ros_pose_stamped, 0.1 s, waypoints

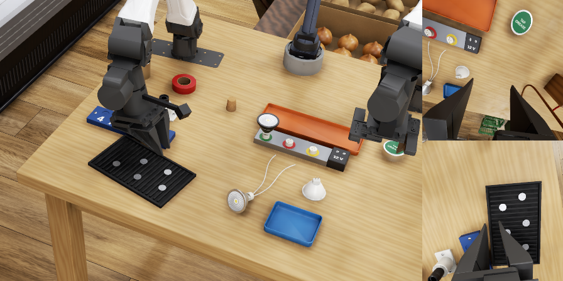R 466 -216 44, 8 24 -97, 98 -22 3, 25. L 389 216 125, 7 -2 -100, 1 100 -2, 75. Camera 1507 140 1054, -72 -18 -67, -28 96 6
right_pose: {position: {x: 0.4662, y: -0.2157, z: 0.0437}, orientation: {x: -0.773, y: -0.621, z: -0.109, w: 0.070}}
right_gripper: {position: 0.0250}
left_pose: {position: {x: 0.3891, y: 0.2155, z: 0.1253}, orientation: {x: 0.003, y: 0.999, z: -0.008, w: 0.035}}
left_gripper: {position: 0.0750}

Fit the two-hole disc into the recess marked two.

right_pose: {position: {x: 0.4840, y: -0.1957, z: 0.0401}, orientation: {x: -0.785, y: -0.594, z: -0.146, w: 0.095}}
